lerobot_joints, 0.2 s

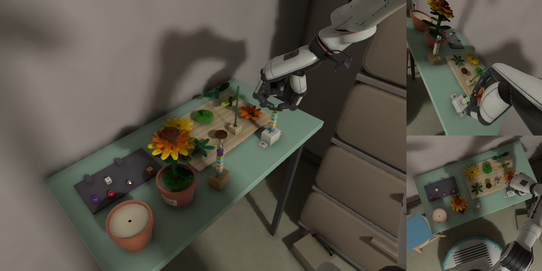R joints 54 38 86 -117 -72 90, 520 -405 877, 0 0 -100, 84 54 0, 0, tips 25 51 154, 26 80 157, 9 64 89, -15 61 79, -31 59 72. Torso joints 497. Base. Camera 156 181 1368, 57 -48 -67, -65 -76 -2
{"j1.pos": 53.9, "j2.pos": 38.3, "j3.pos": 86.3, "j4.pos": -116.9, "j5.pos": -71.7, "j6.pos": 89.6, "grip.pos": 0, "thumb_x.pos": 25.1, "thumb_y.pos": 51.1, "thumb_z.pos": 154.5, "index_x.pos": 26.0, "index_y.pos": 80.4, "index_z.pos": 156.9, "middle_x.pos": 9.4, "middle_y.pos": 64.1, "middle_z.pos": 88.7, "ring_x.pos": -14.7, "ring_y.pos": 61.1, "ring_z.pos": 79.5, "little_x.pos": -31.3, "little_y.pos": 59.3, "little_z.pos": 71.9, "t1.pos": 496.7, "forward.pos": 0.0, "left.pos": 0.0, "turn_left.pos": 0.0}

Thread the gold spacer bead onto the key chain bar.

{"j1.pos": 54.0, "j2.pos": 38.8, "j3.pos": 86.4, "j4.pos": -116.8, "j5.pos": -71.0, "j6.pos": 88.8, "grip.pos": 0, "thumb_x.pos": 26.2, "thumb_y.pos": 56.9, "thumb_z.pos": 151.7, "index_x.pos": 26.1, "index_y.pos": 77.1, "index_z.pos": 155.4, "middle_x.pos": 9.4, "middle_y.pos": 64.1, "middle_z.pos": 88.7, "ring_x.pos": -15.0, "ring_y.pos": 61.5, "ring_z.pos": 79.1, "little_x.pos": -30.4, "little_y.pos": 58.9, "little_z.pos": 72.3, "t1.pos": 496.7, "forward.pos": 0.0, "left.pos": 0.1, "turn_left.pos": 0.0}
